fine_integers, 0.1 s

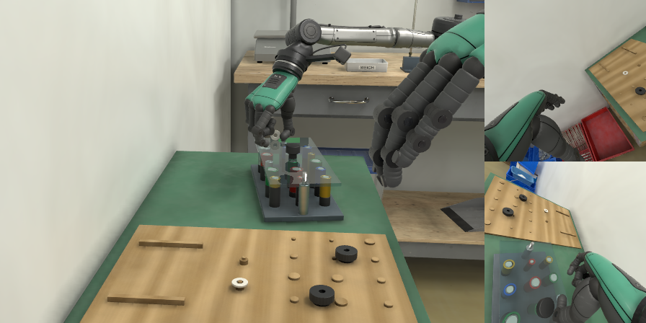R 554 -323 924, 0 -1 -100, 63 77 -1, 25, tips 16 19 106, 16 75 107, 6 43 74, -10 41 66, -21 40 59. L 441 295 1094, 0 1 -100, -100 1 0, 96, tips 15 12 123, 21 -106 124, 4 -106 125, -13 -107 122, -28 -104 102. Base. Camera 603 702 1227, 1 -95 -31, -100 -1 1
55401,-32326,92399,10573,29537,-166,2478,1641,1925,10622,1635,7463,10715,618,4343,7447,-987,4087,6553,-2137,3955,5855,44053,29481,109398,-22114,22274,113,9600,1509,1199,12309,2108,-10567,12423,399,-10620,12530,-1251,-10688,12155,-2812,-10439,10221,0,0,0

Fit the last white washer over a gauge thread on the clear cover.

56259,-27002,91658,11227,29332,-41,2441,1580,1979,10655,1573,7459,10711,619,4345,7460,-988,3988,6603,-2172,3969,5949,44061,29489,109402,-22115,22276,106,9600,1509,1199,12309,2108,-10566,12423,399,-10620,12530,-1252,-10688,12155,-2812,-10439,10221,1,4,1
